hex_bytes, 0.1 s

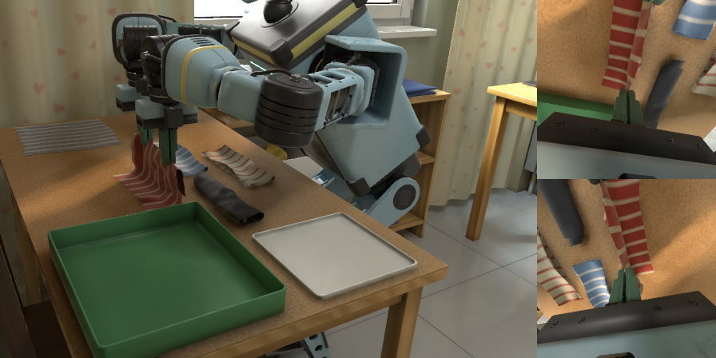R -251 402 1123, 1 100 -1, -86 1 -52, 2. L -183 401 1011, 1 100 0, 86 -1 52, 2. Base. Camera 506, 2 40 92, 100 -5 0

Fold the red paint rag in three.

8097CB82C800800800FFF7FB840832800800800FFF800800800
